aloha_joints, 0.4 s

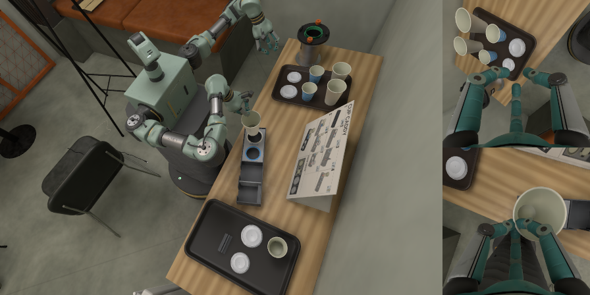R joints 99 6 -79 122 -142 115 -4, 397 92 204, 41 23 -88, -7 -96 -28, 0, tips 0 -7 146, 7 4 147, -6 2 145. L joints 92 80 -49 124 -135 138 -129, 382 416 292, 41 0 -91, -45 -87 -20, 27, tips 0 22 147, 19 -11 146, -19 -11 146. Torso joints 297. Base. Camera 706 -468 1130, -32 33 -89, 88 45 -15
[1.599, 1.398, -0.856, 2.163, -2.357, 2.404, -2.244, 0.19, 0.000, 0.022, 0.147, 0.019, -0.011, 0.146, -0.019, -0.011, 0.146, 1.729, 0.097, -1.386, 2.135, -2.483, 2.001, -0.074, 0.00, 0.000, -0.007, 0.146, 0.007, 0.004, 0.147, -0.006, 0.002, 0.145, 0.297, 0.000, 0.000, 0.000]

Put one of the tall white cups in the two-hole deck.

[1.598, 1.401, -0.854, 2.163, -2.354, 2.402, -2.245, 0.19, 0.000, 0.022, 0.147, 0.019, -0.011, 0.146, -0.019, -0.011, 0.146, 1.702, 0.103, -1.413, 2.118, -2.510, 1.967, -0.084, 0.01, 0.000, 0.004, 0.139, -0.010, -0.007, 0.135, 0.008, -0.005, 0.136, 0.297, 0.000, 0.000, 0.000]
